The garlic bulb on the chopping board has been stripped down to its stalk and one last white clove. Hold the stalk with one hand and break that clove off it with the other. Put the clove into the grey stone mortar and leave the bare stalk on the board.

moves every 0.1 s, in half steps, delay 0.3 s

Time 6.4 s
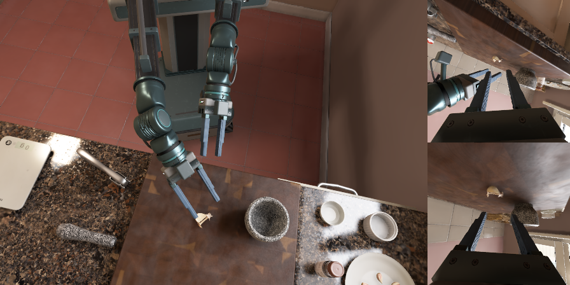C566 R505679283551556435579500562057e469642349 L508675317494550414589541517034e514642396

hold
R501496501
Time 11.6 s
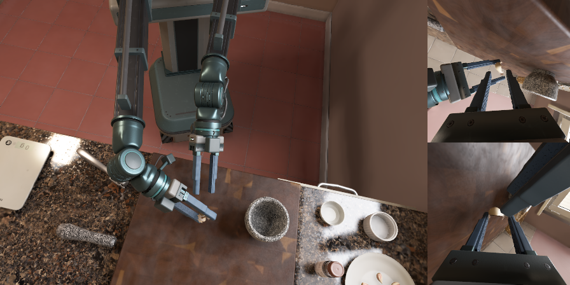C566 R506683277574557465560420498044e458647325 L504678292498548412589542521034e508647373

R501494501511502495500 L499496496
R499496501506500497500 L500496500
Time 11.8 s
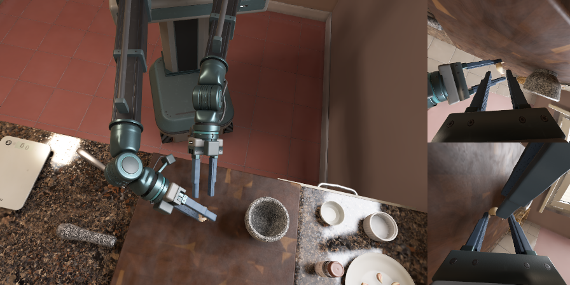C566 R506683277576557468556418487044e457647323 L503678290498548412589541521034e508647371

R499496501 L500496500
hold
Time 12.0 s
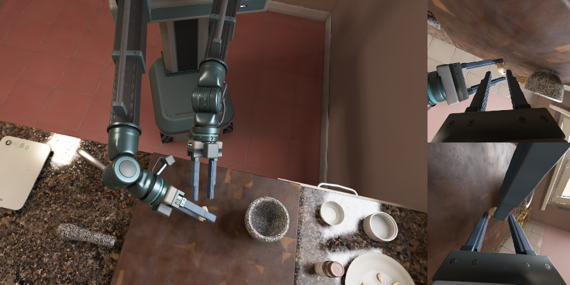C566 R506683277577556471552417479044e456647321 L503678289498548412589541521034e507647369

R500496503500502500500
hold
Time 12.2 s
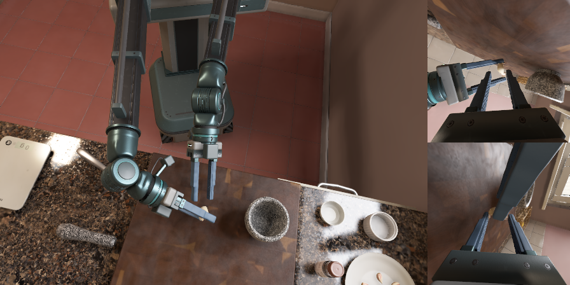C566 R506683277578556472551417477044e456647320 L503678289498548412589541521034e507647369

R501496501500500500500
L501496501500498500500
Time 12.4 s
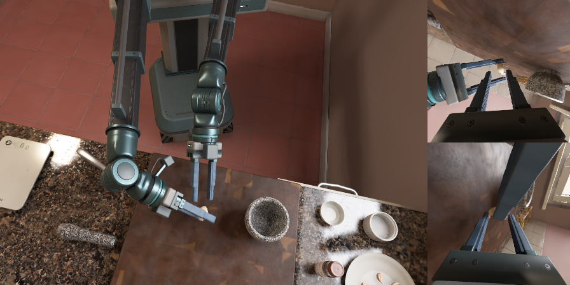C566 R506683277578556473551417477044e455647320 L503678288498548412589541521034e507647369

L502500496501496501500
L502506490504496504500
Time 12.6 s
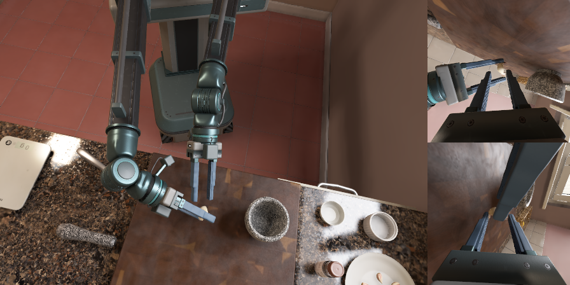C566 R506683277578556472551417476044e456647321 L503678288498548412589541521034e507647369

L503512483507496504500
L505514479508496503500
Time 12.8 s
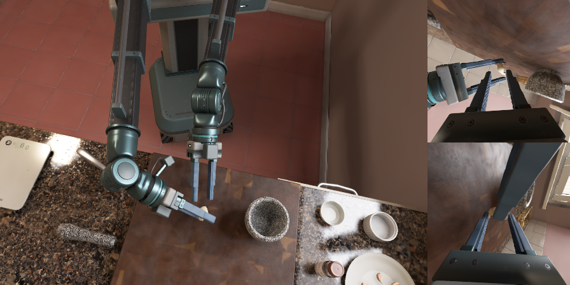C566 R506683277578556472551417476044e456647320 L503678288499548412588541521034e507647369

L502514479510498502500
L500512483508498500500
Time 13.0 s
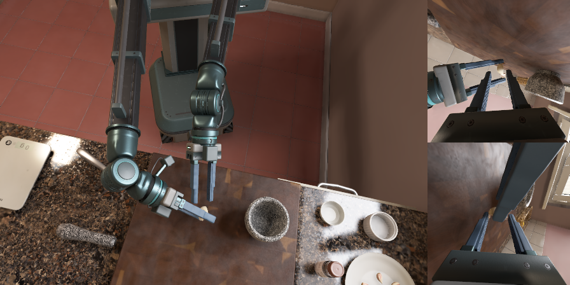C566 R506683277578556472551417476044e456647320 L503679287500549413588542524034e507647367

L500506489506500500500
L500502492
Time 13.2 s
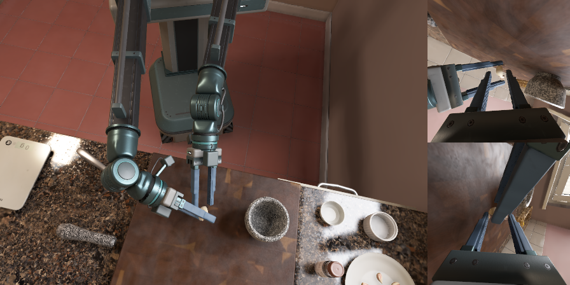C566 R506683277578556472551417476044e456647320 L503681285500552415587542526034e507647363

hold
L501498501500500500500
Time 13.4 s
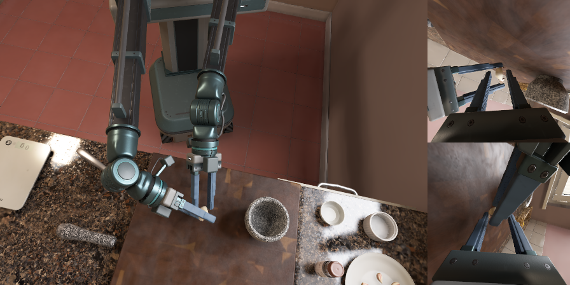C566 R506683277578556472551417476044e456647320 L503682282501555417586542528034e506647360

hold
L500496503
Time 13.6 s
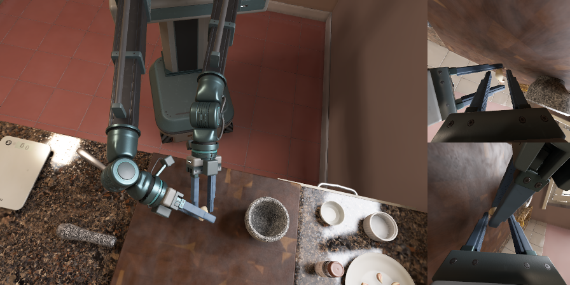C566 R506683277578556472551417476044e456647320 L503683281500556417586542528034e506647358

hold
hold
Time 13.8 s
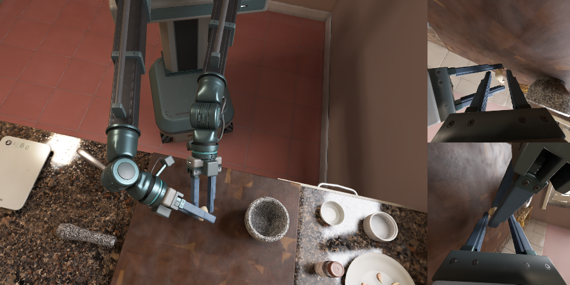C566 R506683277578556472551417476044e456647320 L503683281500557417586541529034e506647358

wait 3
L499496501500500500466
hold
L501496501
hold
hold
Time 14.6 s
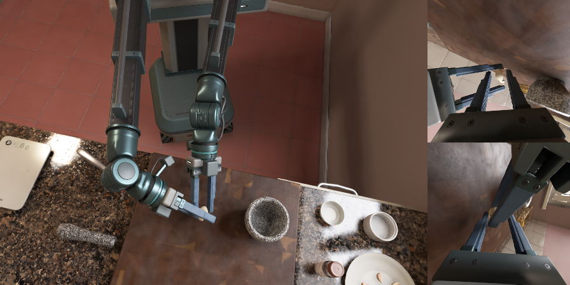C566 R506683277578556472551417476044e456647320 L503683281500556417586541529034e506647358

hold
hold
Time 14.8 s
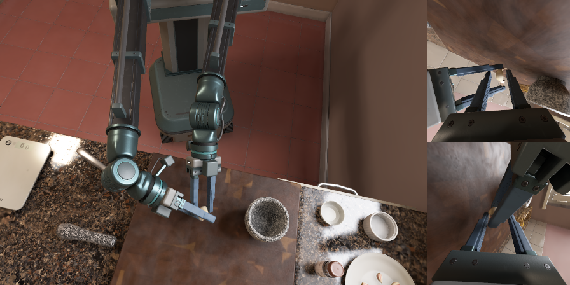C566 R506683277578556472551417476044e456647320 L503683281500557418586541529027e506647358

hold
hold
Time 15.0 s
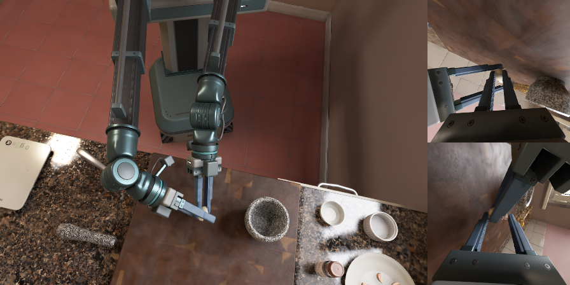C566 R506683277578556472551417476044e455647320 L503683281500557418586541529014e506647358

hold
L504490499497500500500
L510486496494500500500
L514482495492500500500
L517480495492498500500
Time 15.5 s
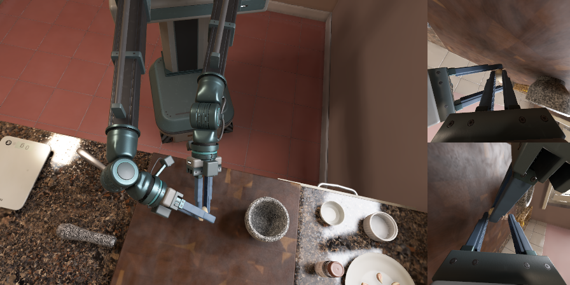C566 R506683277578556472551417476044e455647320 L503683281500557418586541529013e506647358

L517480495492498500500
L519480493492498500500
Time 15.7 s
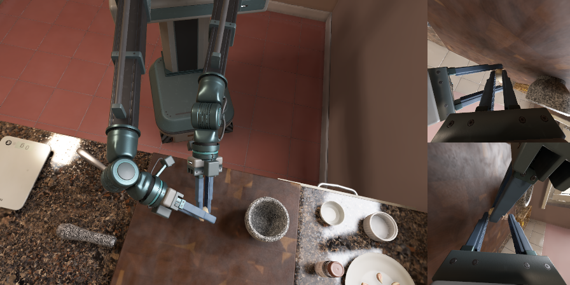C566 R506683277578556472551417476044e456647320 L504683281500556417587542528013e507647358

L517482492
L517482492492498497500
